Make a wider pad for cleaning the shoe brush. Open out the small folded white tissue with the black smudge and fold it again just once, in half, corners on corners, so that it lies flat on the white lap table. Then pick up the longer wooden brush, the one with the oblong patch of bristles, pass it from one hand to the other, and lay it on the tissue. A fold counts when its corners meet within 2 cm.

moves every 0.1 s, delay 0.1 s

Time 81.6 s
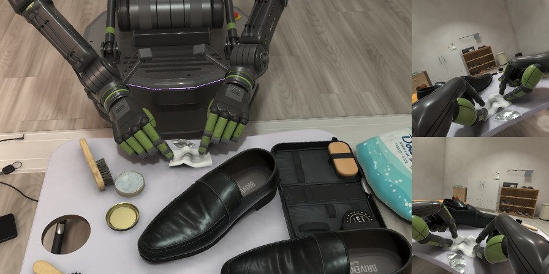C542 R486653407564569466507450414000t514537624i516556626m506544574r490540566l479539560e404589478 L504651408459576449501556583000t515463625i516444626m506456575r490460566l478461560e550605519

R503496500
R502495499t500498501 Lt499503500
R502494498t501502500
R501495498t501504499
hold
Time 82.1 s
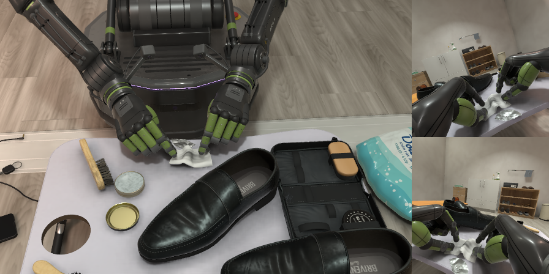C542 R487651407564569466507450413000t514534625i516556626m506544574r490540566l479539560e404589478 L504651408459576449501556583000t515463624i516444626m506456575r490460566l478461560e550605519

hold
hold
R501500500500495502500
R501501500500491503500
R500501499500490504500
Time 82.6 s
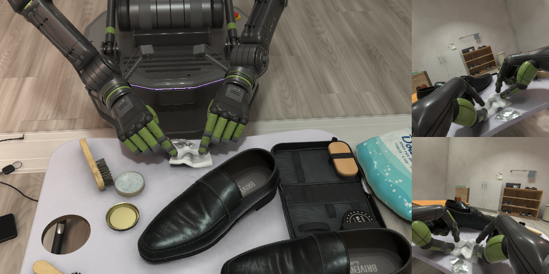C542 R487651406565570469512450414000t515537624i516556626m506544574r490540566l479539560e403588477 L504651408459576449501556583000t515463624i516444626m506456575r490460566l478461560e550605519

R501501499500489505500 Lt499502501
R501500499500489505500
R501500499500489505500
R501500500500488505500 Lt500502501
R501499500500488505500
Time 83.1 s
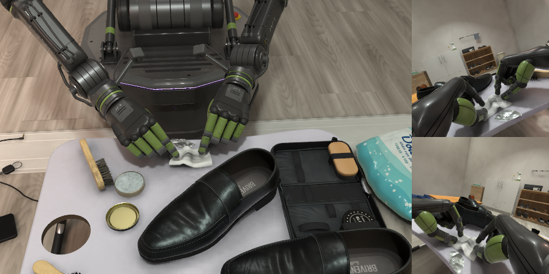C542 R488652407563575482533452419000t515537624i516556626m506544574r490540566l479539560e403581470 L504651408459576449501556583000t515463624i516444626m506456575r490460566l478461560e550605519

R501499499500488505500
R501499499500488505500
R502499499501488506500
R502499499501488508500
R502498499501489508500
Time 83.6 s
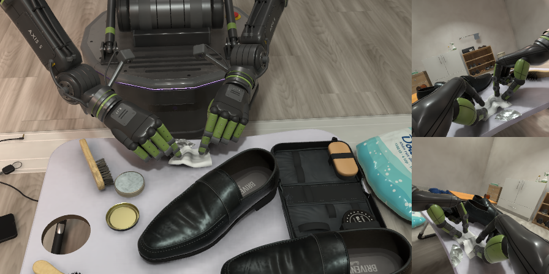C542 R488653407557582498558458430000t515537624i516556626m506544574r490540566l479539560e410569458 L504651408459576449501556583000t515462625i516444626m506456575r490460566l478461560e550605519

R502499500502489508500
R503499500502489509500
R503499499502489509500e519486490 Lt499503500
R502499499503490509500
R502499500503491509500e517489494
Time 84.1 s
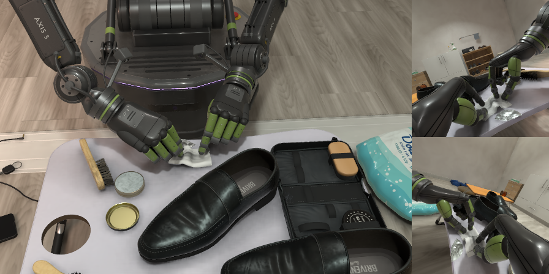C542 R489653407542590511577472442000t515537624i516556626m506544574r490540566l479539560e420561452 L504651408459576449501556583000t515462624i516444626m506456575r490460566l478461560e550605519

R503498500503491509500
R502500500503491509500e519494498
R502499500501494505500
R500499500500498502500
R500499500
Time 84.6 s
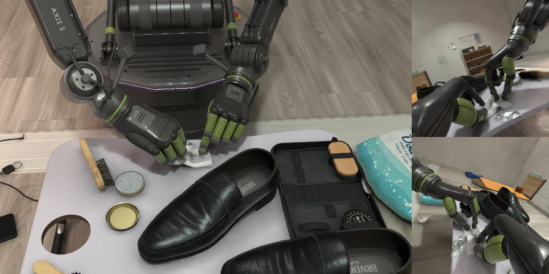C542 R489653407529594519586483452000t515537624i516556626m506544574r490540566l479539560e427558451 L504651408459576449501556583000t515463624i516444626m506456575r490460566l478461560e550604519

hold
Lt499502501
hold
R500499501499499501500t500492500i498509499 L502497501
R499498503498498504500 L506493502
R498497503496496507500i499507500 L509492505
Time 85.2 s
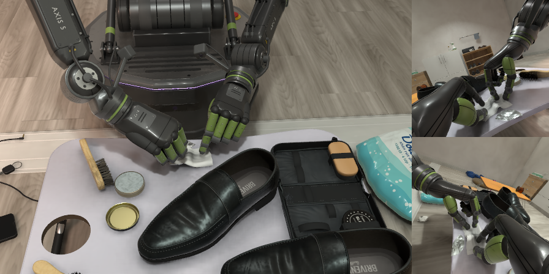C542 R489653408527594518587484453003t515534624i516560625m506544575r490540566l479539560e427558450 L504650409459576449501556583000t515464625i516444626m506456575r490460566l478461560e550604520

R499496503495495508500e498488495 L511493508t500499500
R500496503495495508500e497490496 L512495510
R499497503494495508500e499489496 L512496509
R499498504493494508500 L511496508
R500499503493493508500e504491497 L509497507
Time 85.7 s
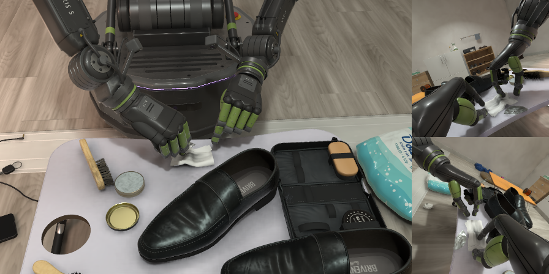C542 R488652409512599511592493462010t515529624i515565626m506544575r490540566l479539560e426551448 L511648413459576449501556583000t515463625i516444626m506456575r490460566l478461560e557604524

R500499502494493507500 L506497505
R498499502494494507500e502493498
R497499502495495505500
R498499501497497502500
hold
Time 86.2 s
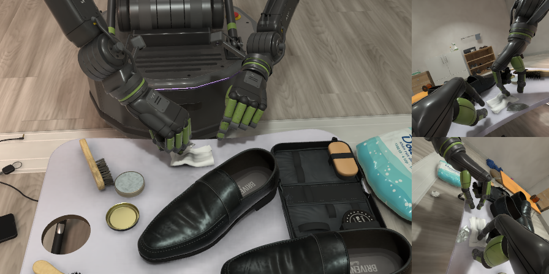C542 R487652410500600501596500473010t515529624i515565626m506544575r490540566l479539560e427547447 L513647415459576449501556583000t515463625i516444626m506456575r490460566l478461560e559603526

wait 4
L500498500
hold
hold
hold
R503498500500500501500
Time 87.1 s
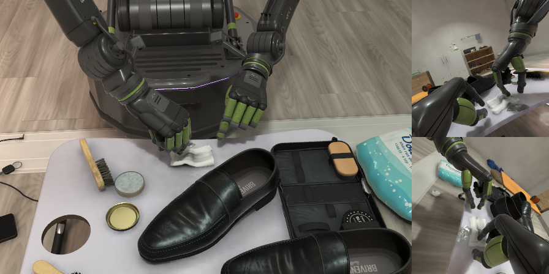C542 R487652410500600500596500473010t515529624i515565626m506544575r490540566l479539560e427547447 L513647414459576449501556583000t515463625i516444626m506456575r490460566l478461560e559603526

R507497499500500502500
R507499499
R505501500
R502502502
hold
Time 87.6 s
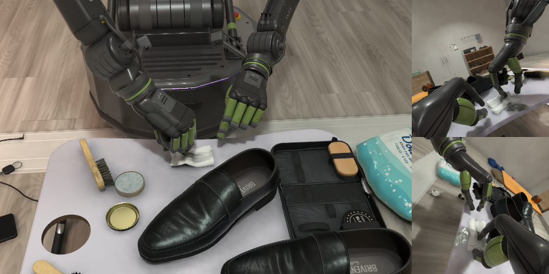C542 R490652409498600500596502474010t515529624i515565626m506544575r490540566l479539560e431547447 L513647414459576449501556583000t515463625i516444626m506456575r490460566l478461560e559603526

hold
hold
Re497504500
R500501500
R500502500
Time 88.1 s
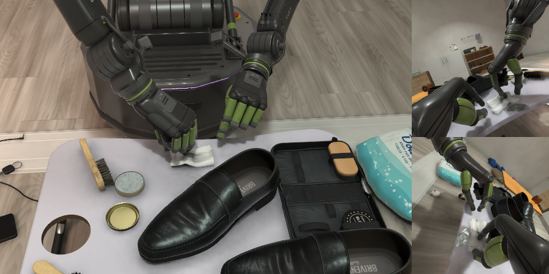C542 R490653409498600500596502473010t515529624i515565626m506544575r490540566l479539560e430548447 L513647415459576449501556583000t515463625i516444626m506456575r490460566l478461560e559603526

R500503500
R500503500
R501502501e499506501
R500502500e497506502
R499503500e498506502
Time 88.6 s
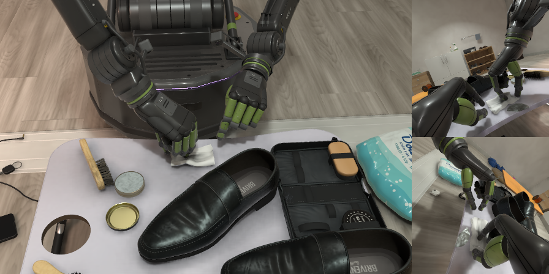C542 R490654409498600500596502473010t515529624i515564626m506544575r490540566l479539560e430550448 L513647414459576449501556583000t515463625i516444626m506456575r490460566l478461560e559603526

R500499500e500499500
R499499501
Ri499502500
Ri500501500
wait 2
R500500500501501500500
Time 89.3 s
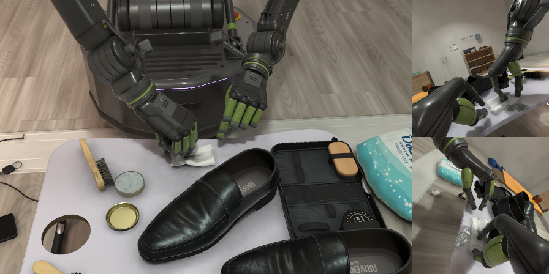C542 R490654409498600500596502473010t515529624i515565625m506544575r490540566l479539560e429550448 L513647414459576449501556583000t515463625i516444626m506456575r490460566l478461560e559603526

R501500500t501505499i501495499m500500499r500500499l500500499
R502500500501500501500t500503500i500497500r499500500l501500500
R503499500501500504500t500506499i500495499r500500499l500500499
R503499500502500507500t500500501i500500501r500500501l500500501e518493500
R502499499502500509500t500503499i500497499r500500499l500501500
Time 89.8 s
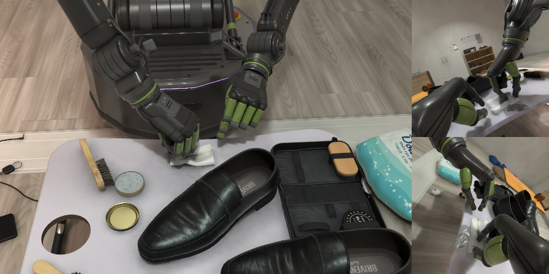C542 R491654410494600502596506473003t515534624i516560625m507544574r490540566l479539559e432550448 L513647415459576449501556583000t515463625i516444626m506456575r490460566l478461560e559603526

R501498499501500507500t501504499i501495499m500500497r500500497l500501498
R500499500l501500497
Rt500501500i500499500m500500497r500500497l500500497
Rm500500497r500501498l500500498
Rt500501500i499500500r500501498l500501498
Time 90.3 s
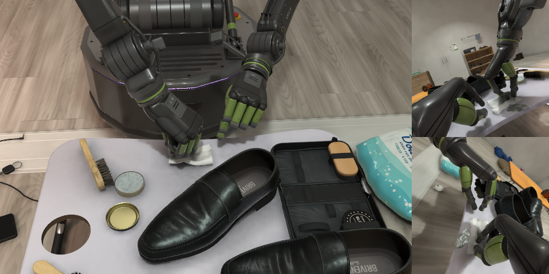C542 R491654409486599504595514473000t516537623i516556624m507544570r490540562l479540556e438547448 L513647414459576449501556583000t515463625i516444626m506456575r490460566l478461560e559603526

Rt500504499i500497499m500500497r500501498l500501498
Rm500500497r500501497l501501498
Rt500503499i500497499m500500497l500501498
Rm500500497r500501498l500500498
Rm500501498r500501498l500500498
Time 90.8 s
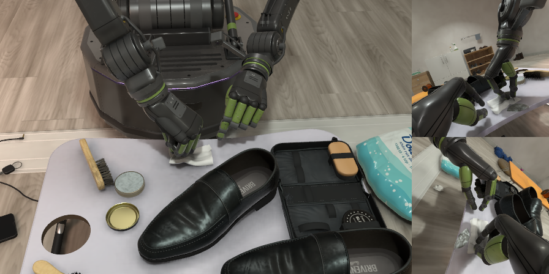C542 R491654409486599504595514473000t516539623i517554624m507544565r490542559l478541553e438547448 L513647414459576449501556583000t515463625i516444626m506456575r490460566l478461560e559603526

hold
hold
R499497500
R498495500
R498494499m500500499e493498499
R498494499
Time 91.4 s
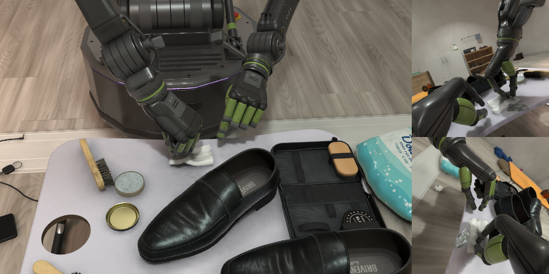C542 R490653409486599504595514473000t516539623i517554624m507545564r490542557l478541552e437546447 L513647414459576449501556583000t515463625i516444626m506456575r490460566l478461560e559603526

R497493499
R497493499
R498495499
hold
hold
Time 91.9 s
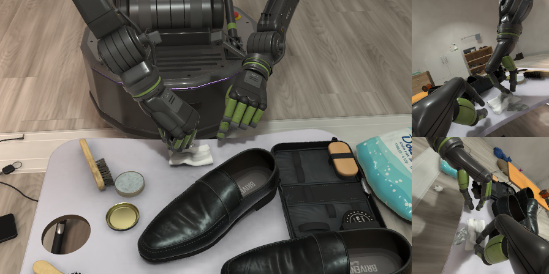C542 R489650408486599504595514473000t516539623i517554624m507545563r490542557l478541552e435544447 L513647414459576449501556583000t515463625i516444626m506456575r490460566l478461560e559603526

hold
hold
hold
hold
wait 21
R498498498503506497500e491505500
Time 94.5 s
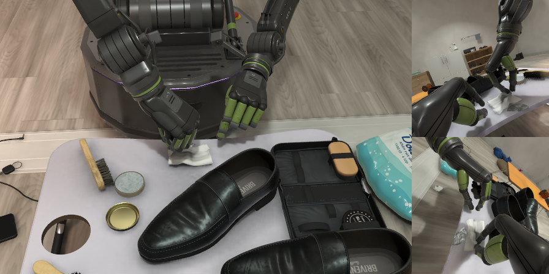C542 R489650408486599504595514473000t516539623i517554624m507545563r490542557l478541552e435544447 L513647414459576449501556583000t515463625i516444626m506456575r490460566l478461560e559603526

R497496497505511494500
R495495497505513494500e483505499
R496495497505513494500e483506500
R496496496505512493500e484507501
R496496497504512492500e483507501
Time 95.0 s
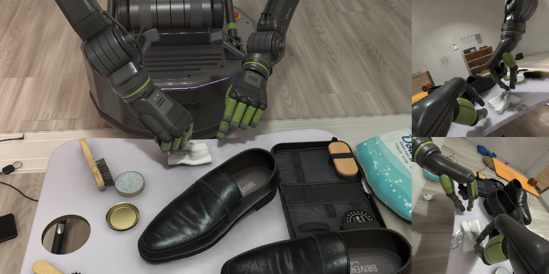C542 R488649407498599514589508455000t516539623i517554624m507545563r490542557l478541552e428547447 L513647414459576449501556583000t515463625i516444626m506456575r490460566l478461560e559603526

R496496497504513492500e482506502
R496496496504513493500
R497497495503512493500
R497497496503512492500
R497497496503512492500
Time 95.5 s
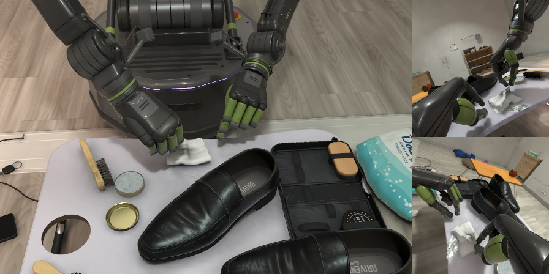C542 R487647405516597519576501436000t516539623i517554624m507545563r490542557l478541552e420549448 L513647414459576449501556583000t515463625i516444626m506456575r490460566l478461560e559603526

R496497496503512492500
R497497496502512492500
R497497497501511492500
R498498497500506495500
R499499499
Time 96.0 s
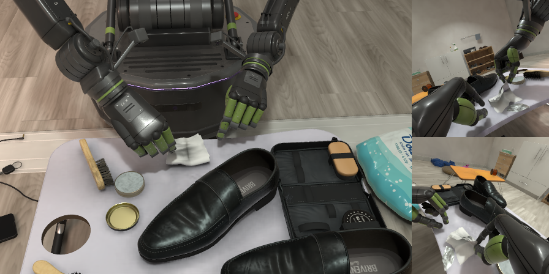C542 R486646403534592518560493421000t516539623i517554624m507545563r490542557l478541552e412554451 L513647414459576449501556583000t515463625i516444626m506456575r490460566l478461560e559603526

hold
hold
hold
hold
hold
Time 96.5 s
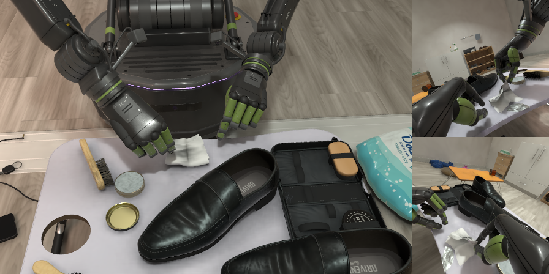C542 R486646403534592518560493421000t516539623i517554624m507545563r490542557l478541552e411555451 L513647414459576449501556583000t515463625i516444626m506456575r490460566l478461560e559603526

hold
hold
hold
hold
hold
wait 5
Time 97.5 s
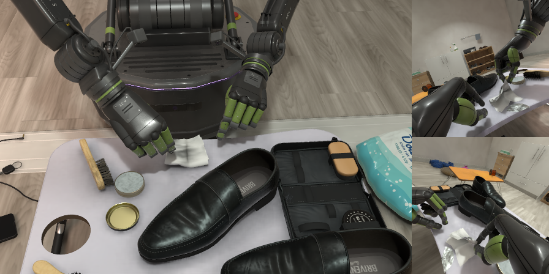C542 R486646403534592518560493421000t516539623i517554624m507545563r490542557l478541552e412555451 L513647414459576449501556583000t515463625i516444626m506456575r490460566l478461560e559603526

hold
hold
hold
hold
hold
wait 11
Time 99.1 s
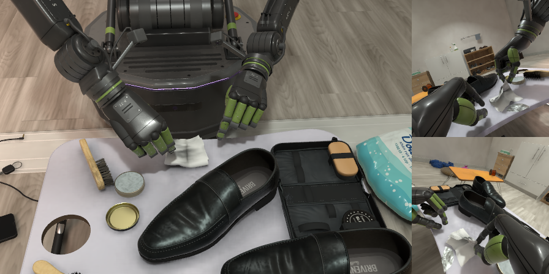C542 R486646403534592518560493421000t516539623i517554624m507545563r490542557l478541552e412555451 L513647414459576449501556583000t515463625i516444626m506456575r490460566l478461560e559603526

hold
hold
hold
hold
hold
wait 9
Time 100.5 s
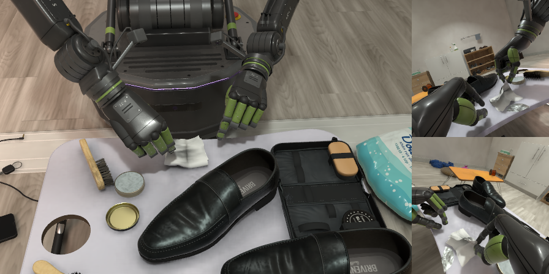C542 R486646403534592518560493421000t516539623i517554624m507545563r490542557l478541552e412555451 L513647414459576449501556583000t515463625i516444626m506456575r490460566l478461560e559603526

hold
hold
hold
hold
hold
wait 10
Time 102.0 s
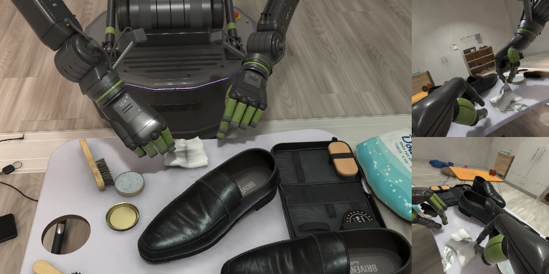C542 R486646403534592518560493421000t516539623i517554624m507545563r490542557l478541552e412555451 L513647414459576449501556583000t515463625i516444626m506456575r490460566l478461560e559603526

hold
R500499498500501500500 L493500504502501499500
R500498495500502500500 L485500507505502498500
R500498493 L480500506505503498500
R500498493500501500500 L479500502504502498500
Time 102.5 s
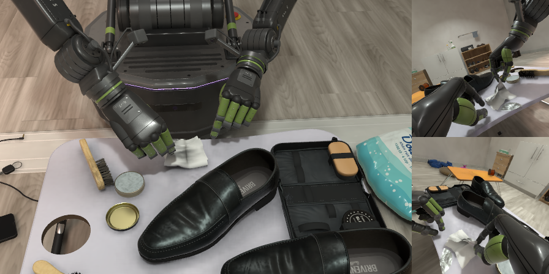C542 R486645401534592517559493420000t516539623i517554624m507545563r490542557l478541552e412554450 L509647416460579454504552585000t515463625i516444626m506456575r490460566l478461560e559603526

R500499494500502500500 L481502494502501499500
R500499494 L484502487
R500499496500501500500 L490502485
L495501486
R500499500 L498500492
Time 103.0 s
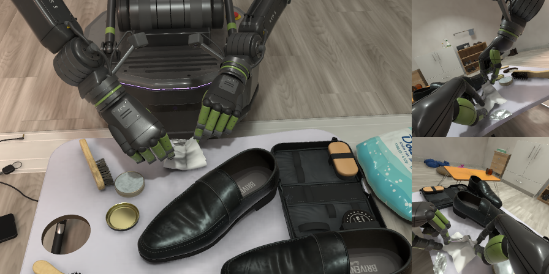C542 R486645398534592517557493418000t516539623i517554624m507545563r490542557l478541552e414555450 L500649412460580456506550587000t515463625i516444626m506456575r490460566l478461560e553604521

L500499497
hold
hold
hold
hold
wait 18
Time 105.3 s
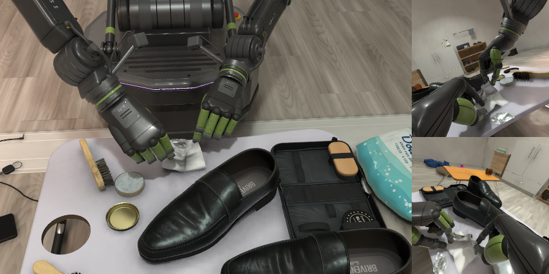C542 R486645398534592517557493418000t516539623i517554624m507545563r490542557l478541552e414555450 L500649410460580456506550587000t515463625i516444626m506456575r490460566l478461560e553604518

hold
hold
hold
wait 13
L501500498497498500500
L502501496494497500500
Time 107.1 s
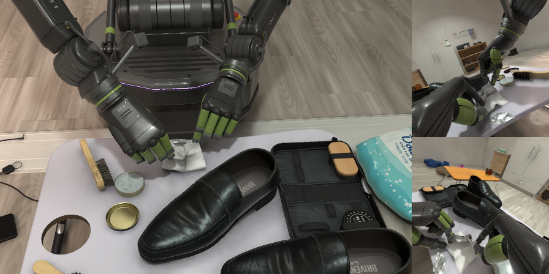C542 R486645398534592517557493418000t516539623i517554624m507545563r490542557l478541552e414555450 L500649410460580456505550586000t515463625i516444626m506456575r490460566l478461560e551604519

L501503496496498500500
L501502495
L500500496
hold
hold
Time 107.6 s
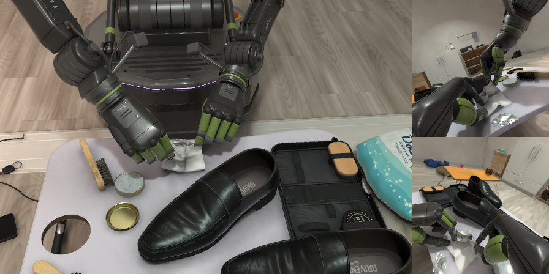C542 R486645398534592517557493418000t516539623i517554624m507545563r490542557l478541552e414555450 L501650407461578451503554584000t515463625i516444626m506456575r490460566l478461560e548605518

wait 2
L500501500
L500502500
L500502500
L500502500
L500503501
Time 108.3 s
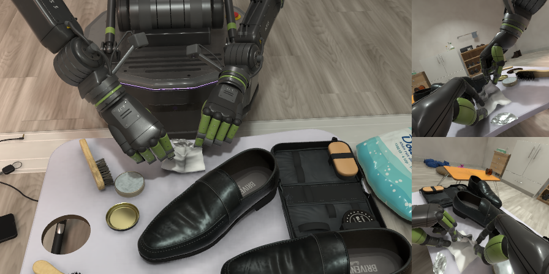C542 R486645398534592517557493418000t516539623i517554624m507545563r490542557l478541552e414555450 L501651407461578451503554584000t515462625i516444626m506456575r490460566l478461560e548605518

L500499500t500501500
Lt500502500
Lt500503500
L500499501t500502500
hold
hold
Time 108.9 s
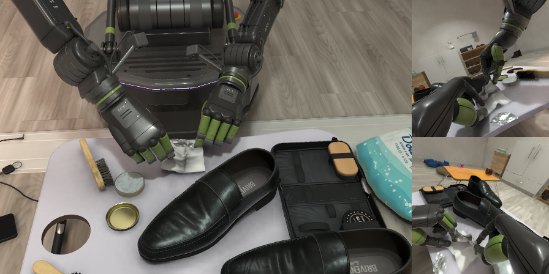C542 R486645398534592517557493418000t516539623i517554624m507545563r490542557l478541552e414555450 L501651407461578451503554584000t515462624i516444626m506456575r490460566l478461560e548605518

hold
hold
hold
hold
hold
hold
hold
hold
Lt499501501
hold
hold
hold
Lt499502500
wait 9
Lt499502501
